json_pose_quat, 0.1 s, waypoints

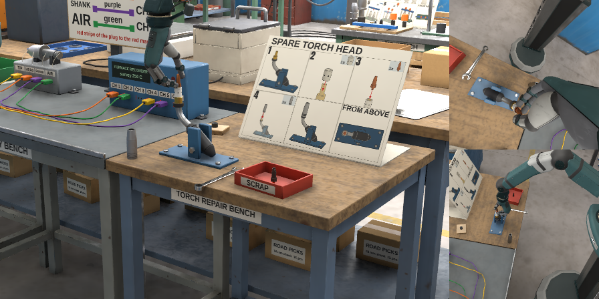R 602 -229 195, 52 -31 -80, -68 41 -60, 14, tips 15 30 124, 24 60 126, 6 56 126. Base. Camera -998 -1064 582, 87 38 -30, 40 -92 1
{"arm": {"position": [0.602, -0.229, 0.195], "rotation": [0.157, -0.468, 0.824, -0.277], "gripper": 0.014, "thumb": [0.015, 0.030, 0.124], "index": [0.024, 0.060, 0.126], "middle": [0.006, 0.056, 0.126]}, "base": [0.000, 0.000, 0.000]}

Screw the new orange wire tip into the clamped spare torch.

{"arm": {"position": [0.602, -0.230, 0.196], "rotation": [0.155, -0.462, 0.828, -0.277], "gripper": 0.011, "index": [0.024, 0.060, 0.125], "middle": [0.006, 0.051, 0.126]}, "base": [0.000, 0.000, -0.001]}
